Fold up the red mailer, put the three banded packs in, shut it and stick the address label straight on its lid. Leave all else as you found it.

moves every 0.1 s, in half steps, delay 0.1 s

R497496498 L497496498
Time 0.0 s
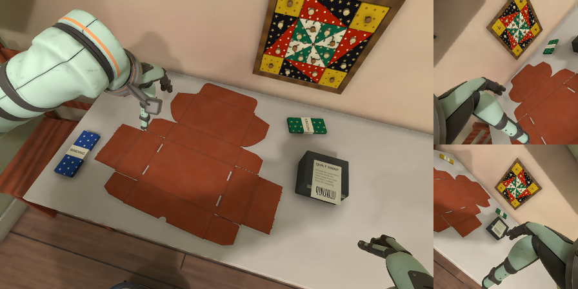C557 R558595255500600500532500595080t513490603i518589604m503590605e547508173 L477592329500600500468500405080t513510603i518411604m503411605e403581299

R497502498 L497502498
R497516500e500516507 L497516500e500518503
R497532500e493526512 L497534500e502538507
R497546500e495536514 L497548500e501550508
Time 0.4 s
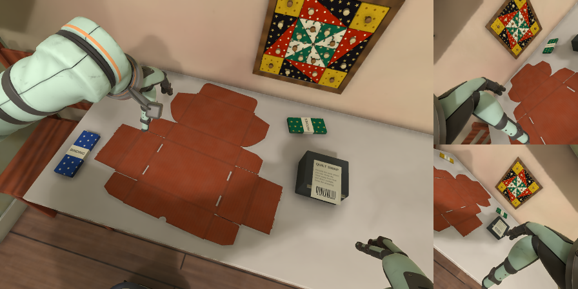C557 R559598255500600500532500595080t513490603i518589604m503590605e548510173 L477595329500600500468500405080t513510603i518411604m503411605e403582300

R497548500e500538513 L499548502e500546510
R497544500e499536512 L498542499e500542510
R497536498500500500500e494532511 L497536498e500540513
R496532495e489528512 L495534496e499536514
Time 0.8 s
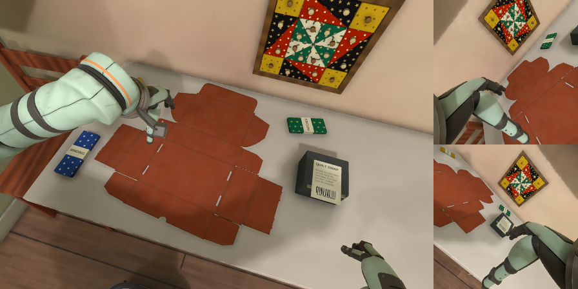C557 R559609256500600500532500595080t513490603i518589604m503590605e547518176 L477606329500600500468500405080t513510603i518411604m503411605e402593302

R495532496e489528512 L495532496e497532518
R497530498e485524514 L497528498e496524522
R497518498e473508520 L498516499e497508525
Re478498516 L497500498e494490518
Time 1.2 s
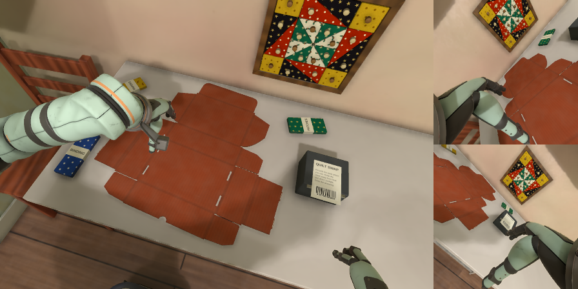C557 R559617255499600500532501595080t513490603i518589604m503590605e544524178 L477614329500600500468500405080t513510603i518411604m503411605e401600305

Le497488508
hold
hold
hold
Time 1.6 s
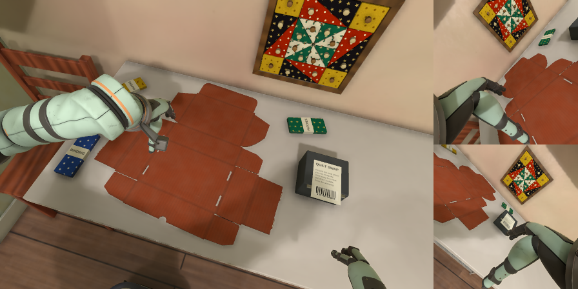C557 R558617255500600500532500595080t513490603i518589604m503590605e540523180 L477613329500600500469500405080t513510603i518411604m503411605e401599308

hold
Li499500500m500508500
Li497500500m500529494
Li496500500m501546476
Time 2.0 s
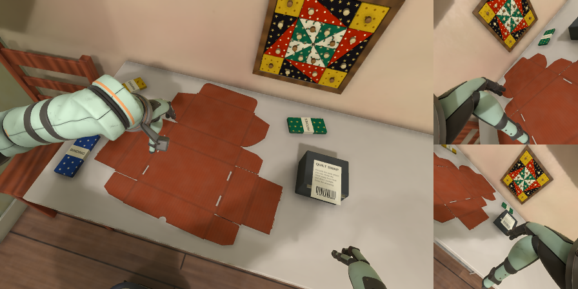C557 R558617255499600500532501595080t513490603i518589604m503590605e541523180 L477614329500600500468500405080t513510603i517411604m503415605e401599308

Li496500500m502542464
Lm503524467
hold
hold
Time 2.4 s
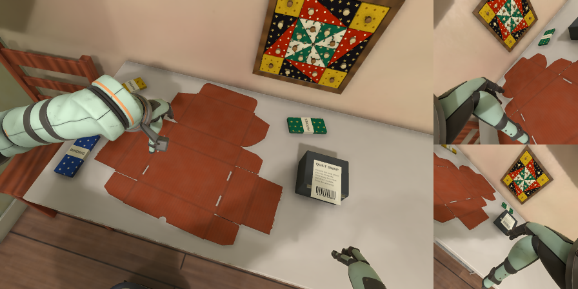C557 R558617255500600500532500595080t513490603i518589604m503590605e541523180 L477613329500600500468500405060t513510603i513412604m505463569e401599308

Lm500500495
hold
Ri499500500m500492500
Ri497500500m500471494
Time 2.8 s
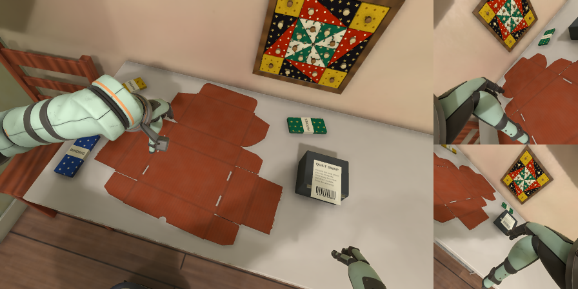C557 R558617255500600500532501595080t513490603i518589604m503589605e541523180 L477614329500600500468500405060t513511603i513412604m505463563e401599308

Ri496500500m501453476
Ri496500500m502458464
Rm502476467
hold
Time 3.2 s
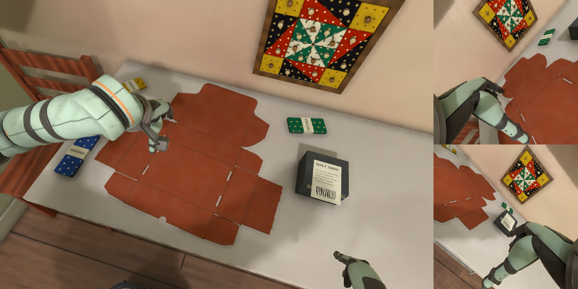C557 R558617255500600500532501595062t513490603i514589604m505540577e541523180 L477614329500600500468500405060t513511603i513412604m505463562e401599308

Rm500498493
Rm500500495
L492500501500504500500
L476508509501514498500
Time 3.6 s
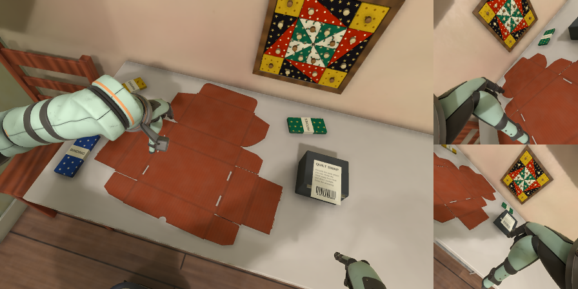C557 R558617255499600500532501595060t513489603i513588604m505537564e541523180 L477614329500600500468500405060t513511603i513412604m505463562e401599308

L457518518502522497500
L442528524501530498500
L436532530500536497500
L436534530500538497500
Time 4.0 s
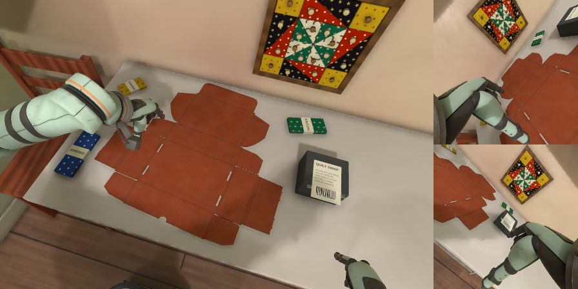C557 R558617255499600500531501595060t513489603i513588604m505537563e541523180 L467619334501600500451501413060t513511603i513412604m505463562e390605308

L437532528502536497500
L440530527502536497500
L445528524501538498500
L457522518501538498500
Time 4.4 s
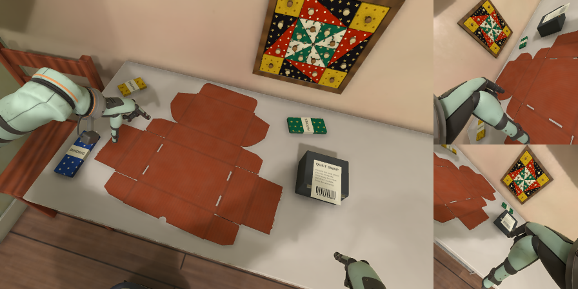C557 R558617255499600500532500595060t513489603i513588604m505537562e541523180 L454626340504600501428503430060t513511603i513412604m505463562e373612304

L466516515501538498500
L473512513501538498500
L476510509502536497500
L476510509502536497500e493510492
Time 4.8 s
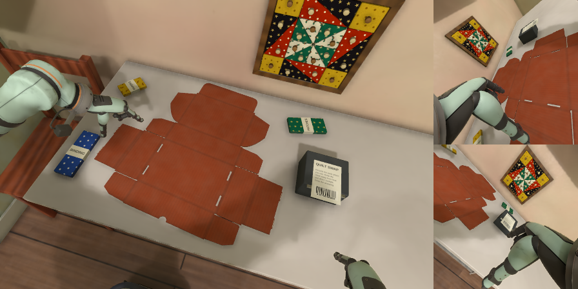C557 R558617255500600500532501595060t513489603i513588604m505537562e541523180 L448630344506600500412505454060t513511603i513412604m505463562e365614302

L476510509501538498500e499506494
Re503502500 L476510509501538498500e501502498
L476510509501538498500
L476510509501536498500
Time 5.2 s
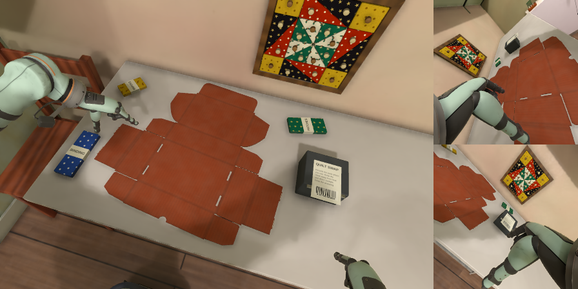C557 R558617255500600500532501595060t513489603i513588604m505537562e541523180 L443633346508600499402507481060t513511603i513412604m505463562e363615300

L477508511502536497500
L477510511502538497500
L477510508501536498500
L480508507501530498500
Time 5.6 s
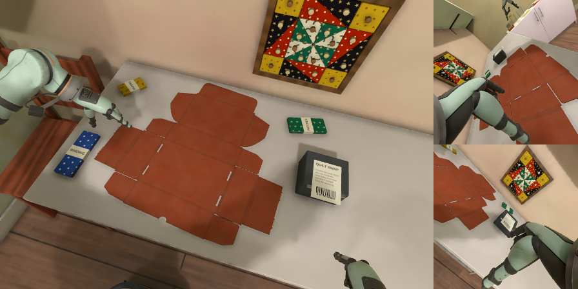C557 R558617255500600500532501595060t513489603i513588604m505537562e541523180 L438636349510600498401510509060t513511603i513412604m505463562e365614301

L485504506501524498500
L492502501
L497498498502504501500
hold
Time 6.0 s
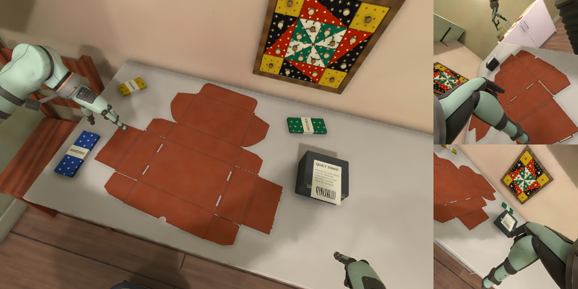C557 R558617255500600500532501595060t513489603i513588604m505537562e541523180 L435637350510599497403511523060t513511603i513412604m505463562e367613303

L498496499
hold
R502496501501498498500
R507498510502496497500
R514498521502494494500e531530495
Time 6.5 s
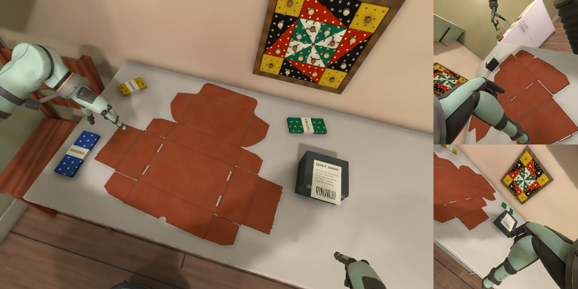C557 R559617255500600500531500595060t513489603i513588604m505537562e541523180 L435637350510599498403510523060t513511603i513412604m505463562e367613303

R523500529502492491500e544544491
R529500539503488490500e554556495
R530500547504486488500e561570498
R531502555503484490500e564586505
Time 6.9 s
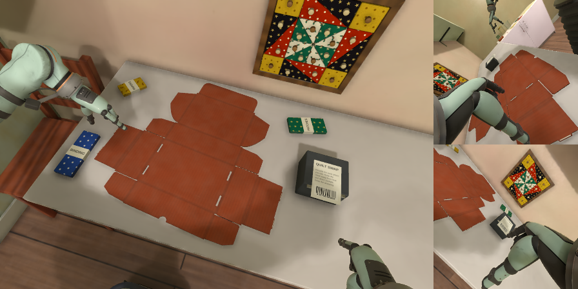C557 R563617262506600501524497597060t513489603i513588604m505537562e550532179 L435637350510599498403510523060t513511603i513412604m505463562e367613303

R528506563503482490500e565602516
R522510568500478490500
R512514574498476493500
R501520576497472498500
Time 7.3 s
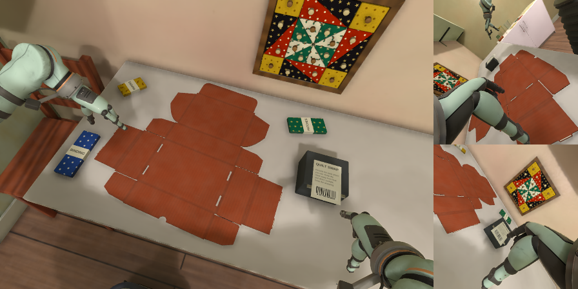C557 R570619276513599503510495599060t513489603i513588604m505537562e563553182 L435637350510599498403510523060t513511603i513412604m505463562e367613303

R484522578496466499500e529628571 Le502498501
R467526578493462502500e514628585
R450530577494456505500e497624598
R433532577494450508500e480614607
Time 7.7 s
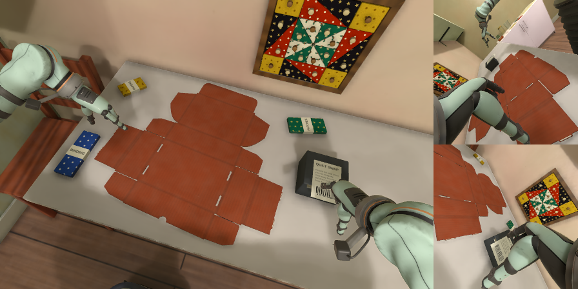C557 R568625294511599502485500599060t513489603i513588604m505537562e570581197 L435637350510599498403510523060t513511603i513412604m505463562e366612303

R416530572496444509500e465600608
R405528564497442510500e450586607
R398522556500442510500e442572601
R397518548503444510500e438558593
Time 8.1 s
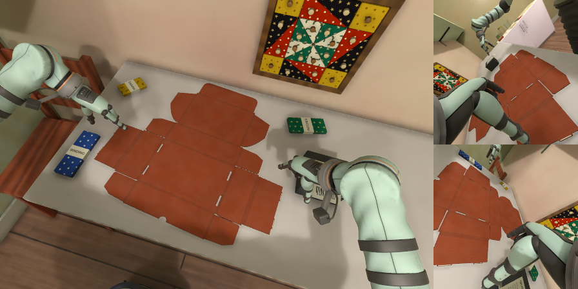C557 R551633310503600501446501584060t513489603i513588604m505537562e563603220 L435637350510599498403510523060t513511603i513412604m505463562e366612303

R399514539503446510500e435546584
R407510531506452509500e439532572
R422506522506460509500e445522557
R438502513505468506500e455514544
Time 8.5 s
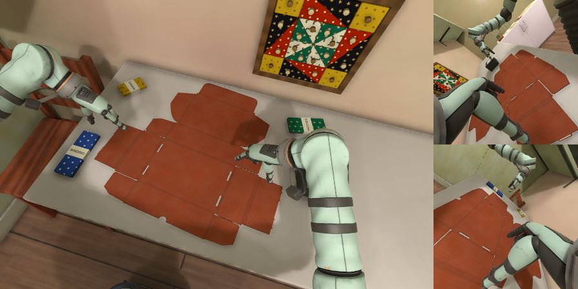C557 R529637320495600503417494555060t513489603i513588604m505537562e550613238 L435637350510599498403510523060t513511603i513412604m505463562e366613303

R457500508505478504500e467508531
R478498503503490502500e482504517
Re494502508
R500498497500500500500
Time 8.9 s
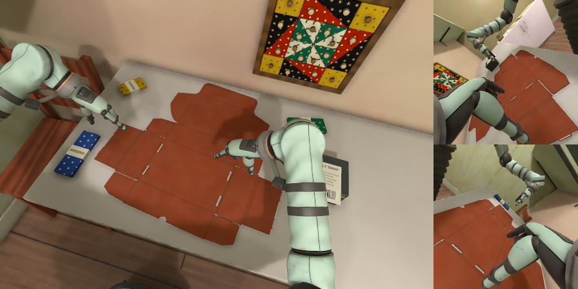C557 R519637322490599504409489540060t513489603i513588604m505537562e543615244 L435637350510599498403510523060t513511603i513412604m505463562e366612303

hold
hold
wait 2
R499494494
hold
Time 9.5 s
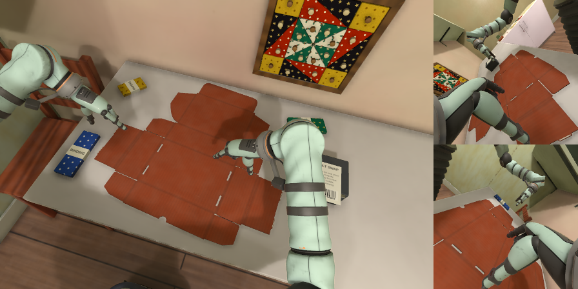C557 R519637322490599504409489540060t513489603i513588604m505537562e543616244 L435637350510599498403510523060t513511603i513412604m505463562e366613303

hold
hold
B505499497
B517497491
B530495484
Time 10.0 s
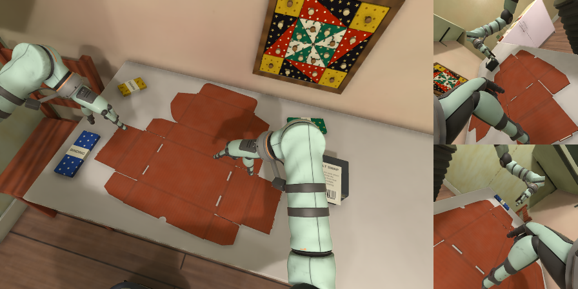C557 R519637322491599505409490540060t513489603i513588604m505537562e544616244 L436637350510599498403510524060t513511603i513412604m505463562e367613304

B539493480
B540493479
B533494482
B521496489
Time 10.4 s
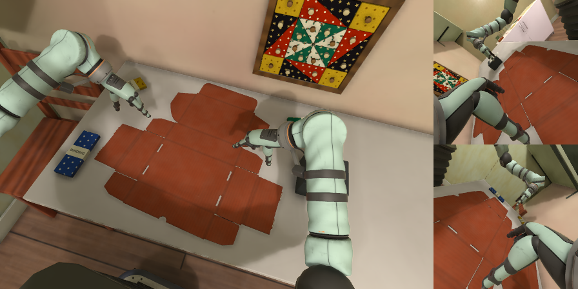C557 R534638332490599504411490545060t513489603i513588604m505537562e553615252 L452638365510599496405510529060t513511603i513412604m505463562e381613321

hold
hold
hold
hold
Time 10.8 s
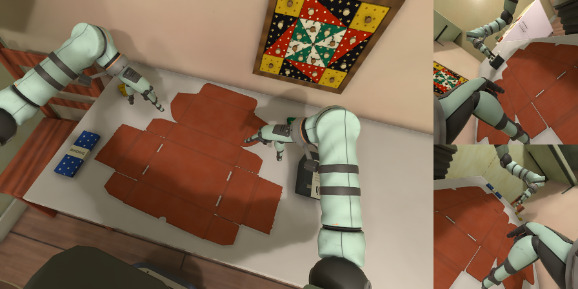C557 R539637333491599505412489547060t513489603i513588604m505537562e558616253 L457637368510599497405510531060t513511603i513412604m505463562e384613326

hold
hold
hold
hold
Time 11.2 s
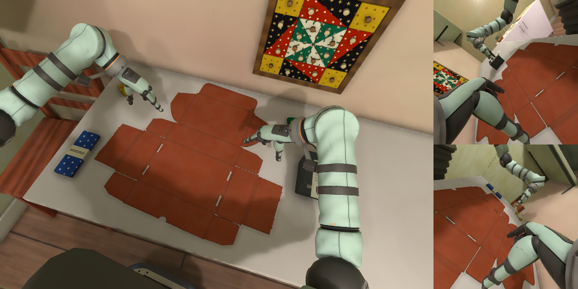C557 R539637334491599505412489547060t513489603i513588604m505537562e557616254 L458638368510599496405510531060t513511603i513412604m505463562e385613326

hold
hold
R502506501t500505501i500495501 L500506500t500495501i500505501
R502516504t500509500i500490496 L500516503t500491500i500510496
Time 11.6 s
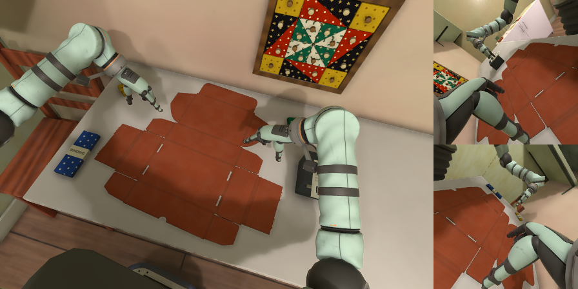C557 R538637333491599505412489547060t513489603i513588604m505537562e557616253 L457637368510599497405510531060t513511603i513412604m505463562e385613326

R500520503t500511496i500488492 L500520503t500489496i500512492
R502522501t500513489i500491488 L499522504t500487489i500509488
R503528502t500512487i500492488 L499528504t500488487i500508488
R505532504t500507491i500497494 L499532504t500493491i500503494
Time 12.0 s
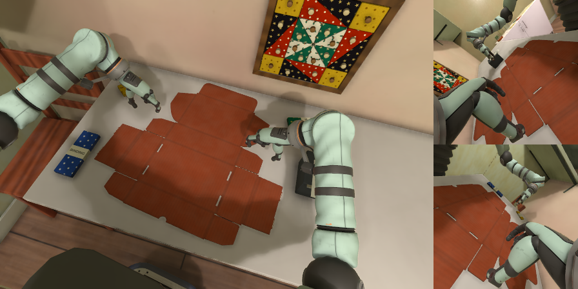C557 R539642335491599505412489547040t513502600i513573598m505537562e556617254 L457642369510599497405510531040t513497600i513427598m505463562e386614326

R504534505t500504495i500497497 L501534506t500496495i500503497
R504534505t500502500i500498499 L501536506t500498500i500502499
R504534505t500508500i501491498m500500498 L501536506t500492500i501509498m500500498
R504534505t500501500i500498500m500500499 L499532504t500498499i500503499m500501500
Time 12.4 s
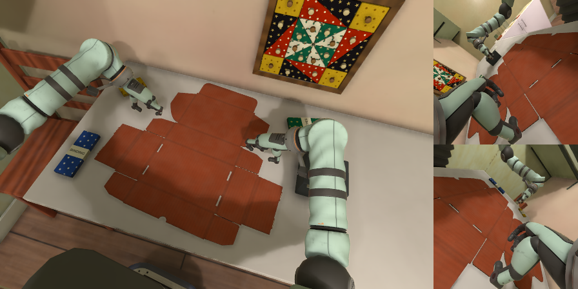C557 R540650336491599505412489547029t513510591i513568591m505537562e553619255 L458650371510599496405511531030t513490591i513432591m505463562e389617325

R503530502t500507498i501493498m500500498 L500528503t500493498i501507499m500500498
R502524501t500497499i500504501m500500501 L500524503t500503499i499496501m500500501
R503520502 L499520504
R503516502i499505501 L500516503500498500500
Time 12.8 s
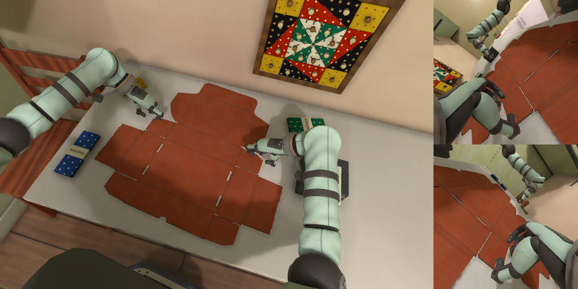C557 R541657337491599505412489547021t513515591i514562590m505537561e551621256 L458657372510599497405510531021t513484590i514438591m505463561e391619324

R500506500500498500500
Li500499500
hold
hold
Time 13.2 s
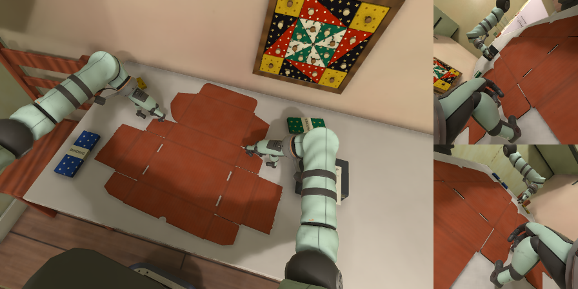C557 R541660338490599505412489546028t513511591i513567591m505537562e550621257 L458660373510599496405510530028t513489591i513433591m505463562e392619323

hold
R498498499
L498494496
hold
hold
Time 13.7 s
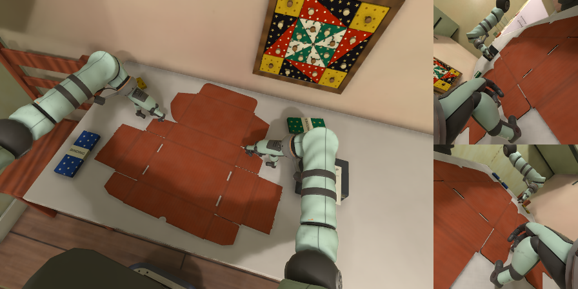C557 R541660338490599505412489546028t513511591i513567591m505537562e550621257 L458660373510599497405510530028t513489591i513432591m505463562e392619323

hold
R500506497 L500506500
R501516498 L500516500
R501520498 L501522498
R498520499 L500522497
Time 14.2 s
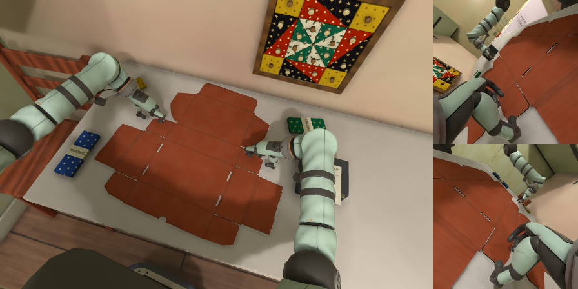C557 R541662338490599505412489546028t513511591i513567591m505537562e549621258 L458662373510599497405510530028t513489591i513432591m505463562e393620323

R498516499 L500516497
R500510497 L498512499
R500506497 L498508499
R500506497 L500504497
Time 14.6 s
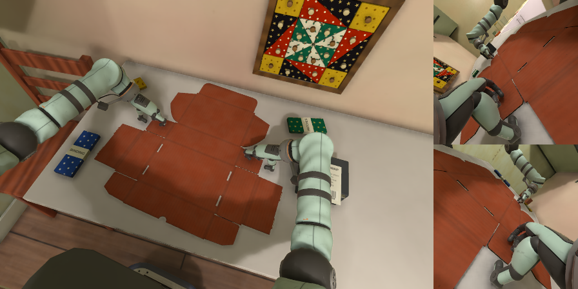C557 R542666338490599505412489546028t513511591i513567591m505537562e548622258 L458666373510599496405511530028t513489591i513432591m505463562e394621322

L500504497
Lt500501500
hold
R498504499
L501502498
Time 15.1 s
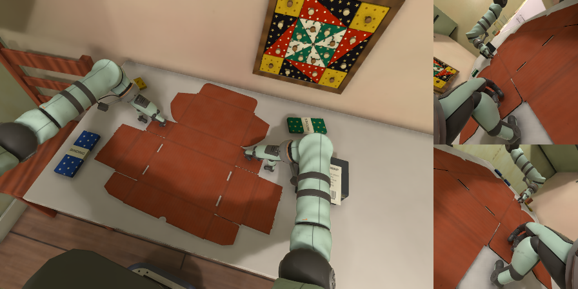C557 R542667338491599505412490546028t513512590i513567591m505537562e548622259 L458667373510599497405510530028t513488590i513432591m505463562e395621323

R494502501500500500500t500499500 L504500498
R492498501 L508498496
R486498502 L513496492
R484498505 L514496491
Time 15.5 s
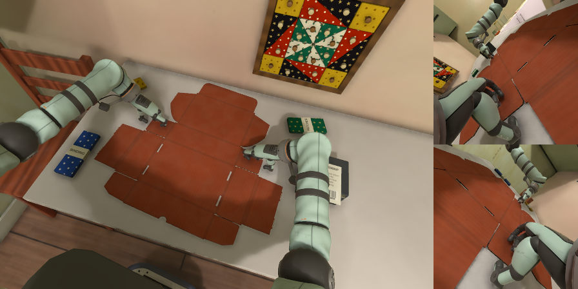C557 R541667339492600505412490546028t513511590i513567591m505537562e547622259 L459667373509600497405510530028t513489590i513432591m505463562e395621323

R485498504 L512496491t501501500
R487496500 L509494492
R491488498t501500500 L506488495
R494480498t501501500 L504480495t501499500
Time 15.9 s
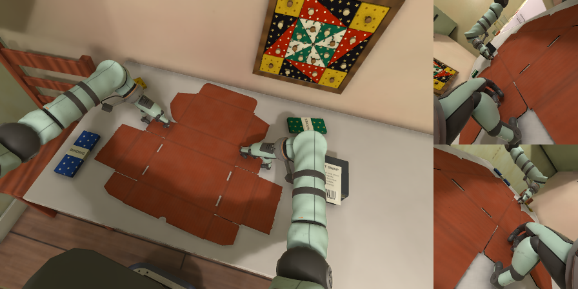C557 R538666340491600505412490546030t513509591i513567591m505537562e547622259 L461666372509600497405510530031t513491591i513432591m505463562e396621322

R496476499t501502499 L504474495501500498500t500497500
R494474498t500503499 L504474495t500497499
R493474500 L504474495t499496499
R490474500t500503499 L506474495
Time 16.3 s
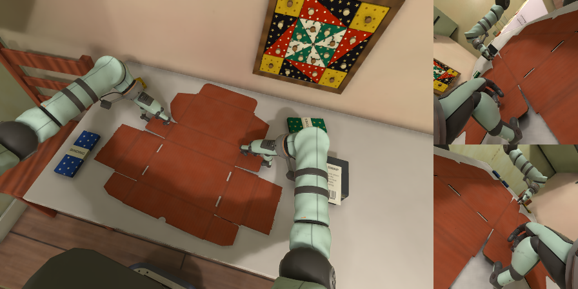C557 R538662340491600505412490546030t514509591i513567591m505537562e548622259 L462662371510599497405510530031t514491591i513432591m505463562e395620323

R489476502t500503499 L509474494t499496498
R489478502t500504499 L510476493
R485482504504502501500t499504498 L513482492502500497500
R481486506509502502500 L517488490505500494500t500496499
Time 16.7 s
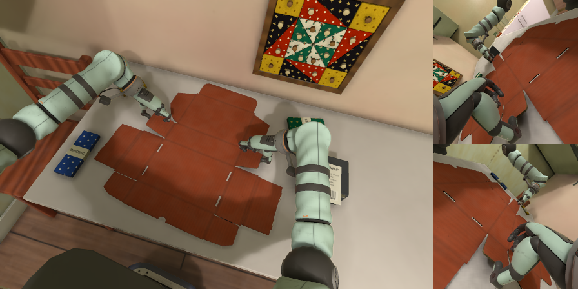C557 R537657340492600505412490546029t514510591i513567591m505537562e549620259 L463657371510599498405510530029t513490591i513432591m505463562e394619324

R470486510508500503500t499504498 L528486486503500492500
R459484515505500504500 L540484483502500494500t500496499
R451488519504500505500 L547488480500500493500
R451498523505500506500t501505499 L550498483499500492500
